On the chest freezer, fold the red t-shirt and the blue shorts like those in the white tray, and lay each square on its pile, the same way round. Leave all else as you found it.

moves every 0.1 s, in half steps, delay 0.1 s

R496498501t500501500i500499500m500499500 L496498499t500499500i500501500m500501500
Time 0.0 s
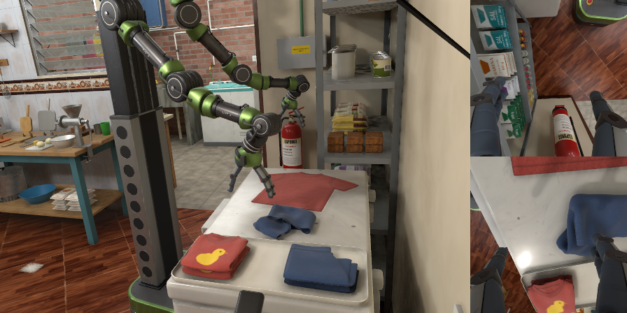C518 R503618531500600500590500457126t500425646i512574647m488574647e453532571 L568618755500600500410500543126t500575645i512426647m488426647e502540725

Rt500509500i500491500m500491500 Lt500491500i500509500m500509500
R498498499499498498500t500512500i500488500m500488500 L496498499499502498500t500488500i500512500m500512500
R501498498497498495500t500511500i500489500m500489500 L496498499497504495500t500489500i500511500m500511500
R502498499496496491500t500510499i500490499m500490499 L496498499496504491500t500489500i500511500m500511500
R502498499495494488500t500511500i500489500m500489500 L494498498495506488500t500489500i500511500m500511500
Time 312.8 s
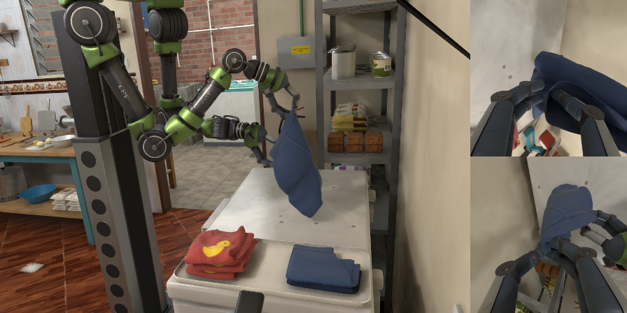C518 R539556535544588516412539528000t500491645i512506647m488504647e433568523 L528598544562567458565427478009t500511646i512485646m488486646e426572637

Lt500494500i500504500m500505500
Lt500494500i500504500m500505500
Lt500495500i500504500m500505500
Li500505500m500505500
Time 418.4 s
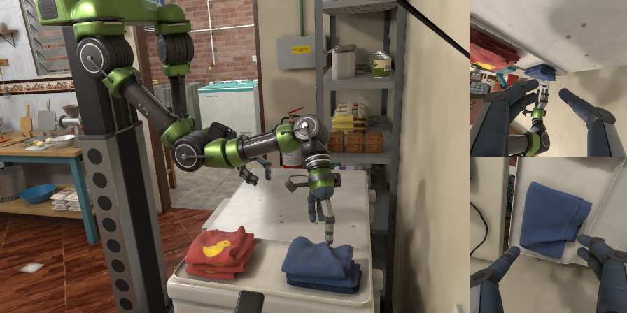C518 R545611453503600498493502600090t500446646i512553647m488553647e464571503 L513609534536553423589504545031t500525646i512476647m488476646e434595642

R467458530500480494500
R464458532500480494500
R462458533502480494500
R461458535502480494500
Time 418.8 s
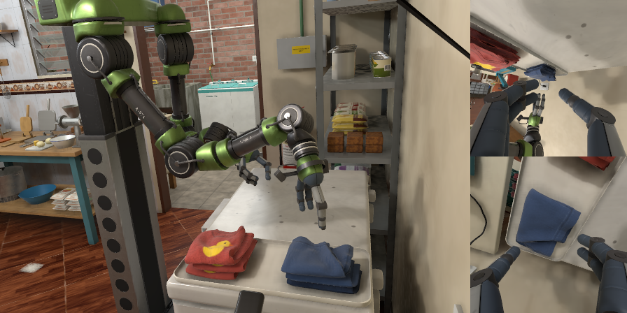C518 R540604458507600498482503598090t500446646i512553647m488553647e458577506 L513609534536553423589504545031t500525646i512476647m488476646e434595642

R461460535501480496500
R462462533499480496500
R462464531499480496500
R463464529498478493500
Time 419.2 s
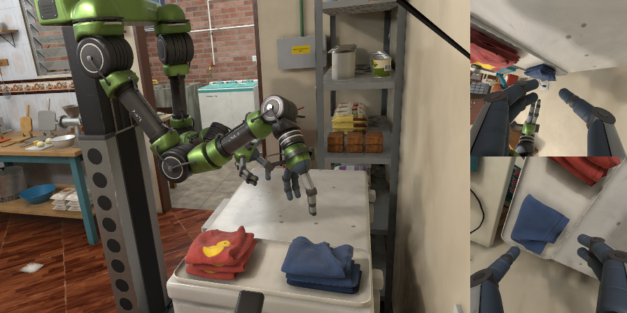C518 R534598463510600499471503596090t500446646i512553647m488553647e453581508 L513609534536553423589504545031t500525646i512476647m488476646e434595642

R465464530498478493500
R463466529498476493500
R463466529497476495500
R461466529497476495500
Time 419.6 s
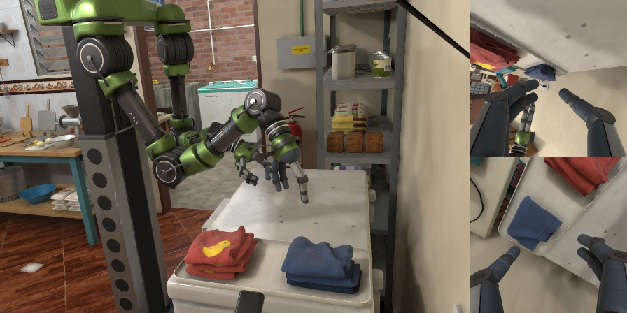C518 R529593468514599500459506591090t500446646i512553647m488553647e447585511 L513609534536553423589504545031t500525646i512476647m488476646e434595642

R461466529495476495500
R461468529496476493500
R459470528496476493500
R459472528497476495500
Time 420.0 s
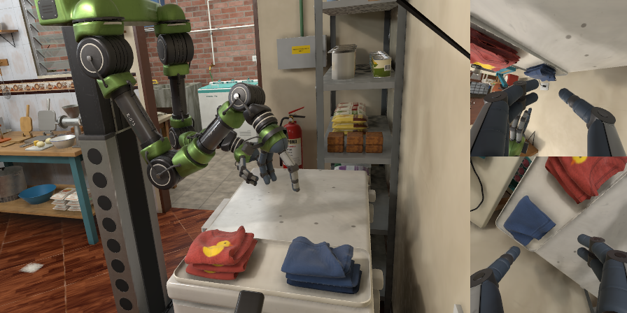C518 R523587472517599499448510585090t500446646i512553647m488553647e442587513 L513609534536553423589504545031t500525646i512476647m488476646e434595642

R461474527497478495500
R466476526497480495500
R469480522497482495500
R472484519497486497500
